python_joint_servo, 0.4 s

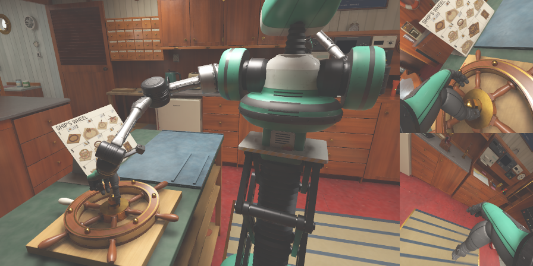R joints 91 0 -46 61 36 -101 40, 596 13 471, 0 0 -100, 100 0 0, 96, tips 15 -12 123, 21 106 124, 4 106 125, -13 107 122, -28 104 102. L joints 111 118 91 76 124 94 50, -387 504 93, 1 0 -100, -35 -94 0, 69, tips 19 -2 125, 24 -87 126, 6 -87 126, -10 -41 65, -21 -39 59. Torso joints 375. Base. Camera -876 -69 558, 85 40 -34, 42 -91 -2
right.servo_j([1.587, 0.000, -0.809, 1.073, 0.629, -1.767, 0.706])
right.gripper.move(0.096)
right.move_thumb(0.015, -0.012, 0.123)
right.move_index(0.021, 0.106, 0.124)
right.move_middle(0.004, 0.106, 0.125)
right.move_ring(-0.013, 0.107, 0.122)
right.move_little(-0.028, 0.104, 0.102)
left.servo_j([1.940, 2.059, 1.588, 1.332, 2.160, 1.632, 0.872])
left.gripper.move(0.069)
left.move_thumb(0.019, -0.002, 0.125)
left.move_index(0.024, -0.087, 0.126)
left.move_middle(0.006, -0.087, 0.126)
left.move_ring(-0.010, -0.041, 0.065)
left.move_little(-0.021, -0.039, 0.059)
torso.move(0.375)
base.move(0.000, 0.000, 0.000)

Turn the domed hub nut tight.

right.servo_j([1.588, -0.001, -0.810, 1.068, 0.629, -1.765, 0.705])
left.servo_j([1.934, 2.078, 1.589, 1.231, 2.162, 1.593, 0.936])
left.gripper.move(0.066)
left.move_thumb(0.010, -0.007, 0.124)
left.move_middle(0.006, -0.086, 0.126)
left.move_little(-0.021, -0.040, 0.059)
